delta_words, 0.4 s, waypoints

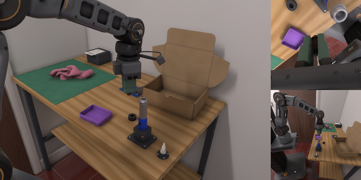R -17 320 595, 1 100 0, 28 0 -96, 11. Camera 510, 1 48 88, 100 -1 0

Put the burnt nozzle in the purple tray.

R left 106 down 86 away 72 cw 2 close 11
